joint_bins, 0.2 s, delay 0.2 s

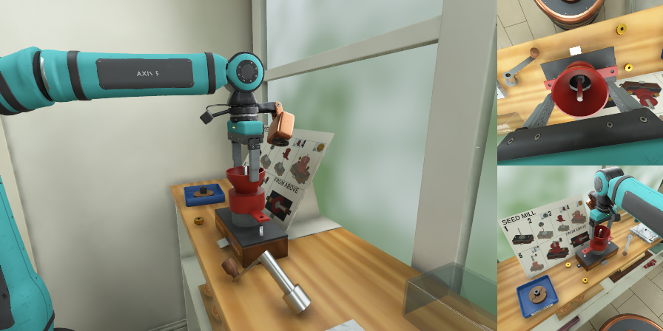R joints 6 -10 99 0 91 -6, 547 -47 184, 0 0 -100, -1 100 0, 96. Camera 328 -615 334, 36 91 -22, 93 -38 -3

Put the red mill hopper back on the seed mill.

129 128 129 130 127 127 185
